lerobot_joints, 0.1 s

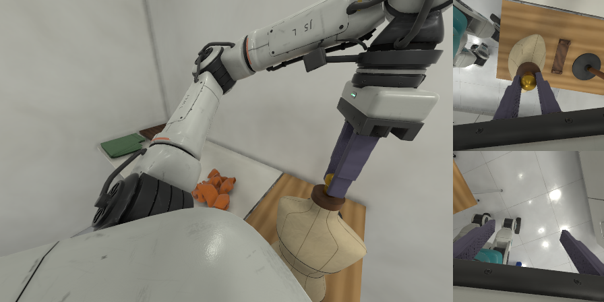R joints -15 130 44 111 134 -95 44, 345 -276 375, 0 0 -100, 0 -100 0, 128. L joints 134 49 -98 108 -54 105 20, 359 215 375, 0 0 -100, 67 74 0, 28. Torso joints 371. Base. Head 70 30. Camera 101 85 564, 29 81 -50, 94 -34 0
{"right_j1.pos": -15.3, "right_j2.pos": 129.8, "right_j3.pos": 44.2, "right_j4.pos": 110.6, "right_j5.pos": 134.1, "right_j6.pos": -95.1, "right_j7.pos": 43.7, "right_grip.pos": 100, "left_j1.pos": 133.8, "left_j2.pos": 48.7, "left_j3.pos": -97.7, "left_j4.pos": 107.9, "left_j5.pos": -54.2, "left_j6.pos": 104.9, "left_j7.pos": 19.9, "left_grip.pos": 22, "t1.pos": 370.6, "forward.pos": 0.0, "left.pos": 0.0, "turn_left.pos": 0.0, "pan.pos": 70.1, "tilt.pos": 30.1}

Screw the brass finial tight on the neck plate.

{"right_j1.pos": -15.4, "right_j2.pos": 129.8, "right_j3.pos": 44.1, "right_j4.pos": 110.7, "right_j5.pos": 133.9, "right_j6.pos": -94.9, "right_j7.pos": 43.8, "right_grip.pos": 100, "left_j1.pos": 130.0, "left_j2.pos": 49.3, "left_j3.pos": -93.2, "left_j4.pos": 108.3, "left_j5.pos": -55.8, "left_j6.pos": 106.8, "left_j7.pos": -6.3, "left_grip.pos": 1, "t1.pos": 372.1, "forward.pos": -0.3, "left.pos": 0.0, "turn_left.pos": 0.0, "pan.pos": 70.0, "tilt.pos": 30.1}
